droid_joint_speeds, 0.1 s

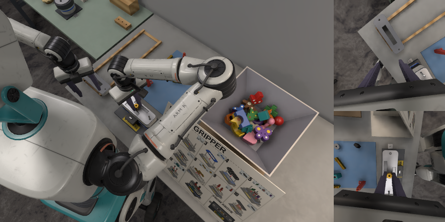R joints 102 27 -107 124 -87 74 33, 326 -76 105, 0 1 -100, -88 47 0, 19. L joints 112 39 -116 131 -84 71 -51, 319 140 119, 0 0 -100, 67 -74 0, 70. Torso joints 365. Base. Camera 17 -390 900, 37 21 -90, 36 -93 -7

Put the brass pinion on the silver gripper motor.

[-0.05, -0.01, -0.04, 0.00, -0.08, -0.03, 0.02, 1.00, 0.00, 0.00, 0.00, 0.00, 0.00, 0.00, 0.00, 0.45, 0.000, 0.000, 0.000, 0.00]
